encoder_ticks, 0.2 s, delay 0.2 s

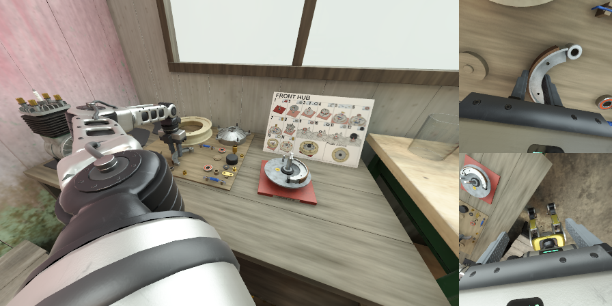R joints 163 -9 -133 53 -7 109 -135, 341 25 488, 0 0 -100, 0 -100 0, 110. L joints 95 107 -108 63 95 -78 -4, 173 724 32, 0 0 -100, 64 -76 0, 28. Torso joints 358. Base. Head 60 35. Camera 85 77 449, 42 71 -57, 86 -51 0
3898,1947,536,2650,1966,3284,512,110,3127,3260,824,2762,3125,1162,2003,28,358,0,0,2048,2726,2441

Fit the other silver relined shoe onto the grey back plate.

3898,1948,535,2651,1966,3283,512,110,3111,3277,923,2878,3078,1089,2107,0,358,0,0,2048,2725,2440
